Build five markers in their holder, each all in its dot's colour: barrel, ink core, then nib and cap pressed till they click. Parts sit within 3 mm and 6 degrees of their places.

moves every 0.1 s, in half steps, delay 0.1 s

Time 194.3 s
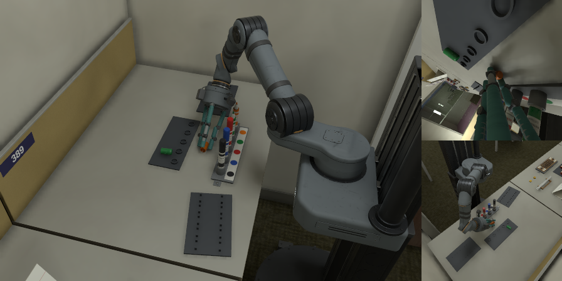C541 R500731510475571434524571566027e532633525

hold
hold
R500498500
R500490500502500497506
R502480501503502490500
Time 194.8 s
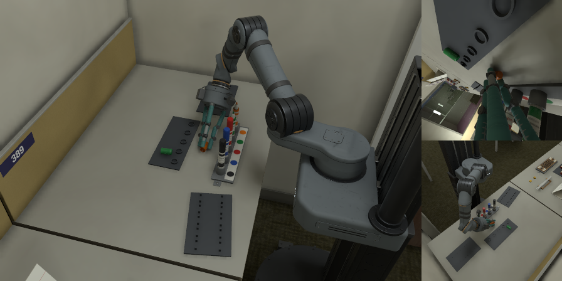C541 R500731510476571434524571567026e532633525

R505468510511506478500
R511458521517510464500
R517452529523514453500
R520452533527518451500
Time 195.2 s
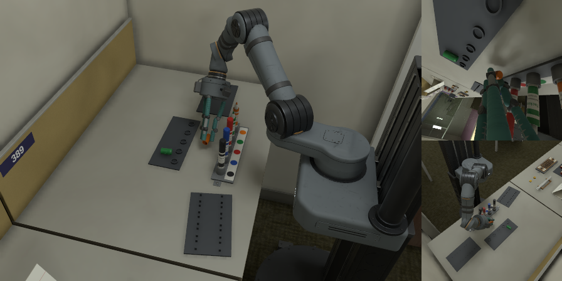C541 R501723513487581442541558571025e530625519

R522452537530520450500
R523454535533522450500
R521456534534524451500
R523456532535524453500
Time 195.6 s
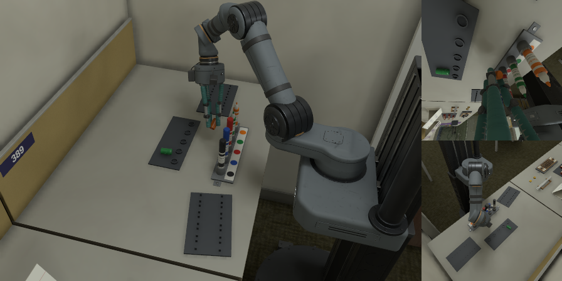C541 R506713520510592462567521571025e526615507

R523458532539524456500
R523458532540526457500
R526460527542528458500
R531464526544526459500
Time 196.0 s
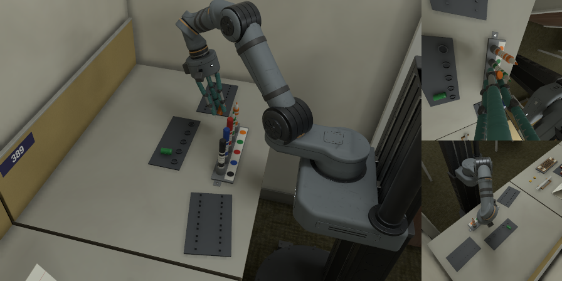C541 R511704527535592484580480556025e521612499

R539466521545526460500
R544472517544524461500
R543480514543522463500
R537488513540520465500
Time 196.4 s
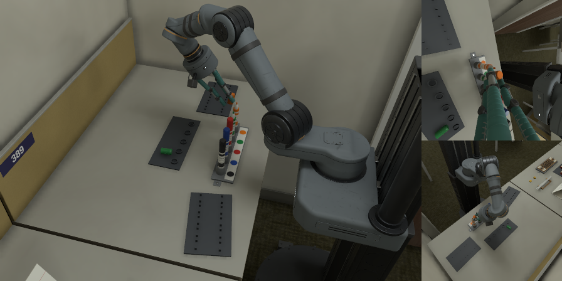C541 R519697531558581503577443528025e516613492

R521498508528514477500
R508506502513506489500
hold
hold
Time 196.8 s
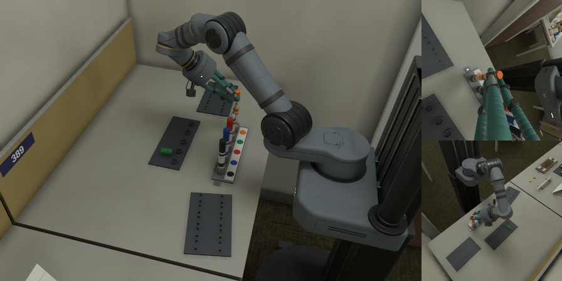C541 R523696533570571511570429510025e511617490

hold
R501504498497500501490
R501510498
R500522500
R500530500
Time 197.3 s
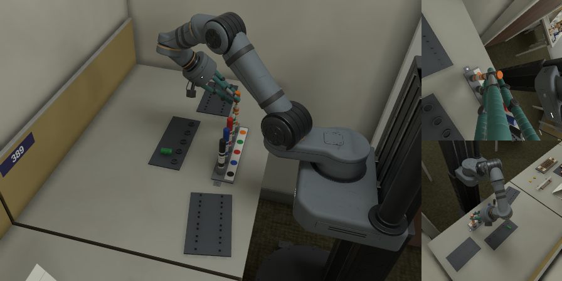C541 R523697532570571510570430511025e511617491

R500530500
R500526500
R500522500
R500518500
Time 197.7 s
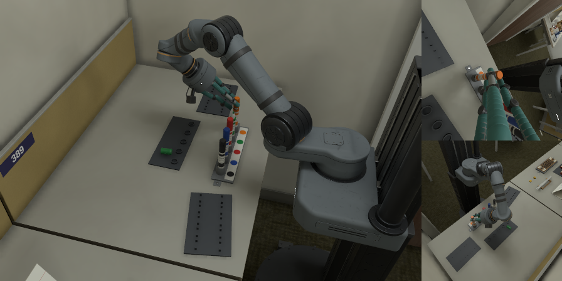C541 R523704533570571510570429511025e509620492

R500516500
R500520500
R500520500
hold
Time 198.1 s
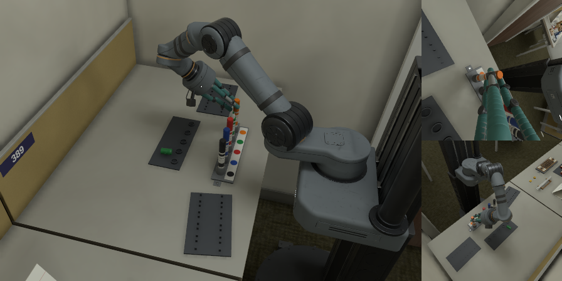C541 R523705532571570511569428510025e508621492

hold
hold
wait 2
R500508500497500505507
R500502500497500505511
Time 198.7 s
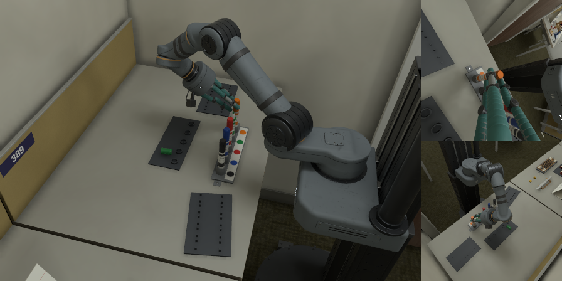C541 R523705533571570511569428510025e508622492

R500500500
R500496500
hold
R497498501
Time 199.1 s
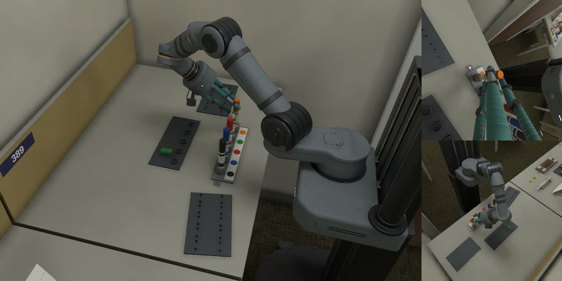C541 R523705532570571510570430511036e509621492

R488488500
R479478497498500503500
R475482492497504517500
R472496488492506533500e533468485
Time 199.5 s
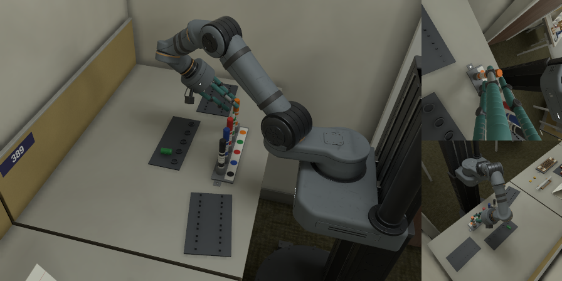C541 R521703532569572510571431511036e509620492

R467512480489508545500
R462520474488508551497
R457524471489508554497
R455524470487508556500
